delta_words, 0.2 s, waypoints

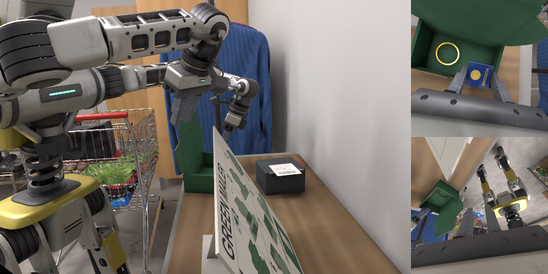R -62 131 645, -34 88 33, -69 0 -73, 24. L 39 301 992, -42 90 10, 20 -2 98, 49. Base. Camera 423, -2 27 96, 100 7 0

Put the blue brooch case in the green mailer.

R near 1 L left 19 down 4 near 5 tipnear 1 cw 3 tipleft 2 close 4
